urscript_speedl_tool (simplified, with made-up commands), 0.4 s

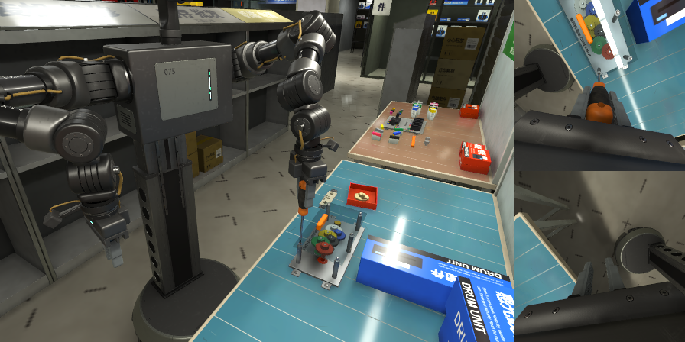R -307 480 522, 0 100 0, -70 0 72, 24. L 133 430 696, 2 100 1, 35 0 -94, 32. Base. Camera 661, 1 45 89, 100 -2 0

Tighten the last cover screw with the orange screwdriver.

right: speedl(in_tool([0.000, 0.000, 0.000, 0.00, 0.00, 0.00]), a=5)
right: rq_move(199)
left: speedl(in_tool([-0.001, 0.000, 0.000, -0.02, 0.00, 1.00]), a=5)
left: rq_move(252)
set_base([0.000, 0.000, 0.000])
